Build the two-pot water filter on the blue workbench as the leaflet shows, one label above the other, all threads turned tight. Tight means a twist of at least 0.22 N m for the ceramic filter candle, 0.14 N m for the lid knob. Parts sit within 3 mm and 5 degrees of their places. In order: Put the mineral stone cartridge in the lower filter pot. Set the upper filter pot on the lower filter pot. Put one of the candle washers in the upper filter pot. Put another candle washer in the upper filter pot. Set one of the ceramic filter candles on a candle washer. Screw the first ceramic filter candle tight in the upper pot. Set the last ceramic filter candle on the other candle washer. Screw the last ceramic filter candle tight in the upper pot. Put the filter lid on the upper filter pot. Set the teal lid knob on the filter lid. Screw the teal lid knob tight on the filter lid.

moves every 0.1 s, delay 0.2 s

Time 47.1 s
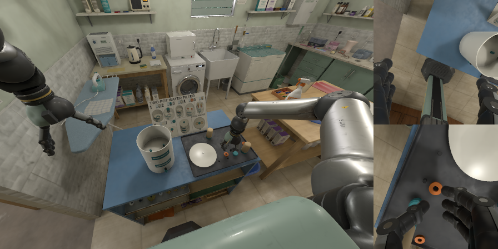C546 R568673362501600500423501564019t500481645i523517646m500517647r477517647e609556319 L408583317500600500581500559126t500576645i523426647m500426647r477426647e381498247 E484546

hold
R500499499500501500500
hold
hold
R499509498
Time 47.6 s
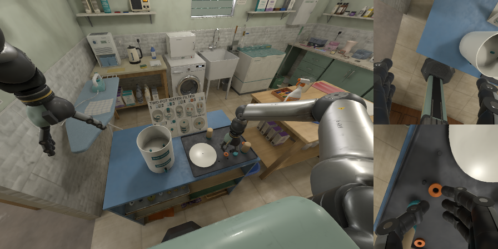C546 R568674362501600500424500565019t500481645i523517646m500517647r477517647e609557319 L408583317500600500581500559126t500576645i523426647m500426647r477426647e381498248 E484546

R499519497500500501500
R500520497
R500516498
R499509499
R500502499
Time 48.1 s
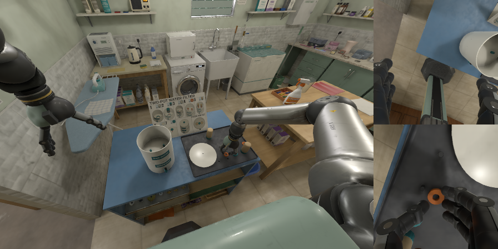C546 R568682362500600500424500565019t500481645i523517646m500517647r477517647e607561320 L408583317500600500581500559126t500576645i523426647m500426647r477426647e381498248 E484546

hold
hold
hold
R500501499
R501504500
R500505499500499500500e498508500
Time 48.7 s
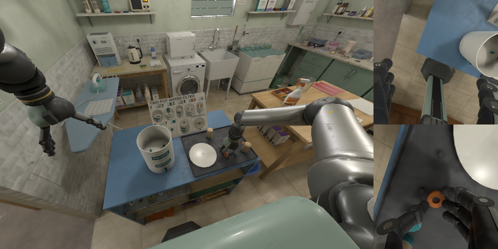C546 R568684362500600500424500565019t500481645i523517646m500517647r477517647e606562320 L408583317500600500581500559126t500576645i523426647m500426647r477426647e381498248 E484546

R500504499e499509499
R501504499
R500499499
R500498498
hold
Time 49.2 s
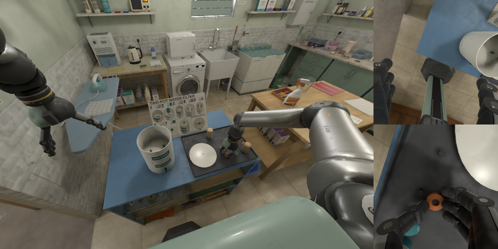C546 R568686362500600500423500564018t500481645i523517646m500517646r477517647e606565320 L408583317500600500581500559126t500576645i523426647m500426647r477426647e381498248 E484546

hold
hold
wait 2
Rt500504500i500497500m500496500r500496500
Rt500505500i500496500m500495500
Ri500496500m500496500r500496500
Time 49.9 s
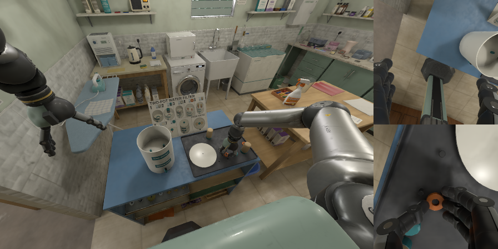C546 R568686362500600500423500564019t500481645i523517646m500517647r477517647e607565320 L408583317500600500581500559126t500576645i523426647m500426647r477426647e381498248 E484546

Rt500511495i500495498m500494498r500494498
Rt500520490i500490496m500489495r500490496
Rt500520490m500488495r500490496
R500498499t500515493i500495499m500488496r500495498
R500496499t500512495i500500501m500487496r500500501
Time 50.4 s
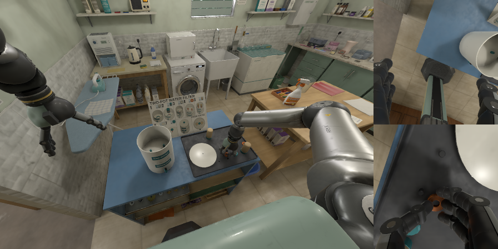C546 R568686362500600500423500564011t500488643i523508644m500517647r477507644e607565320 L408583317500600500581500559126t500576645i523426647m500426647r477426647e381498248 E484546

R500493499t500508497i500502502m500487496r500503502
R500488499t500504498i500503501m500488496r500504501
R499482499t500502499i500504501m500489496r500504501
R499476499t500499500i500504501m500491497r500504501
R496466498500501500500i500504501r500503501
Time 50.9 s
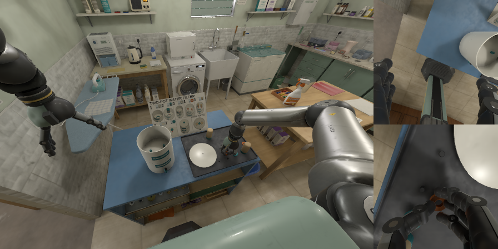C546 R568682362500600500423500564011t500491643i523508645m500520648r477507644e608564319 L408583317500600500581500559126t500576645i523426647m500426647r477426647e381498248 E484546

R490454498m500493498e504480499
R479451498500501499500i500501500m500493498e496478505
R465455498t500505499i500499500m500493498r500499500
R455462497499501500500t500506498m500492498
R449468497
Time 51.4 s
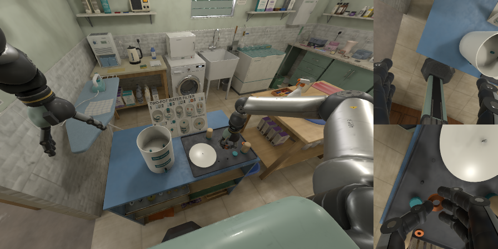C546 R561661362500600501424500565012t500487644i523512645m500516648r477510645e611555318 L408583317500600500581500559126t500576645i523426647m500426647r477426647e381498248 E484546

R447471497500501500500t500505498m500493497e466488521
R447472496t500503498i500501500m500493497r500501500e461480521
R447472496500501500500t500502499m500494497e457473519
R447472496t500501500i500502501m500495499r500502501e452473517
R446472496500501500500t500502499i500501500m500495498e453473513
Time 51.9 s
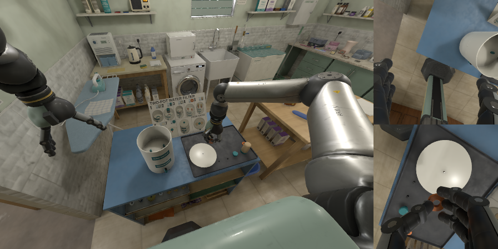C546 R533644360500600500425500566011t500487644i523511645m500517648r477510645e596547327 L408583317500600500581500559126t500576645i523426647m500426647r477426647e381498248 E484546

R447472496t500505498i500499500m500494498r500499500e450475510
R448472497500501500500t500504498r500499499e451480507
R448472497i500499500e452483504
R447472497500501501500e449478499
R448472496i500501500r500501501e449479496
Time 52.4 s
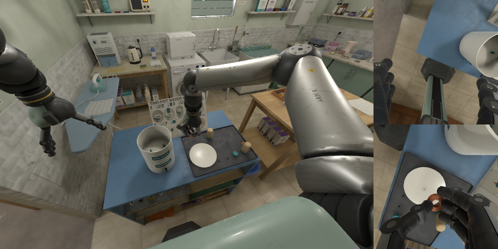C546 R504629359501600500426500568012t500487644i523511646m500516647r477510645e572532333 L408583317500600500581500559126t500576645i523426647m500426647r477426647e381498248 E484546

R449472496500501500500e449483493
R448472497t500505498i500500499e447482488
R453482497501501500500i500499500r500499500e451490488
R460497497501501501500e458501491
R476509498e473510497
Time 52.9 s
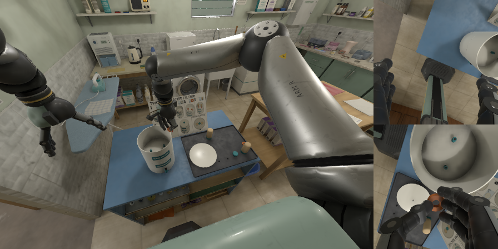C546 R475615357501600500427500569012t500487644i523511645m500516647r477511646e544521330 L408583317500600500581500559126t500576645i523426647m500426647r477426647e381498248 E484546

R492514500
R501512500
R503505499t500504499i500501500
Rr500501500
Rt500503499m500495498
